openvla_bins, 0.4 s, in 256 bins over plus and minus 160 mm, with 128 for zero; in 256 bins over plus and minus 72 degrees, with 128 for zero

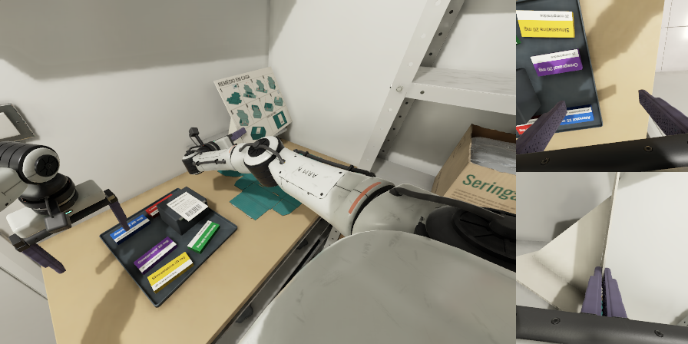R -66 -163 788, 51 -52 69, 74 -14 -66, 3. L -396 175 474, -14 73 67, -61 47 -64, 128. Base. Head -48 36. Camera 1375, 0 -81 -59

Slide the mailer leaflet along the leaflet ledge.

112 143 107 128 128 128 8 128 128 128 128 128 128 255 128 128 128 128 128
